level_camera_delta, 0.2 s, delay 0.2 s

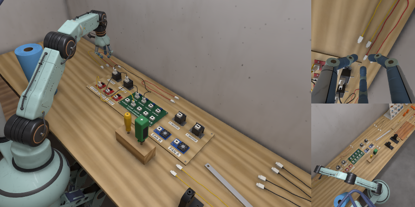R -296 708 1191, 1 99 12, 80 -8 60, 31, tips 0 -23 147, 20 12 147, -20 12 146. Base. Camera 1679, 3 69 73, 100 -4 0

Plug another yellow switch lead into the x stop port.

R468568518488509502499t500500499i500500500m500500500
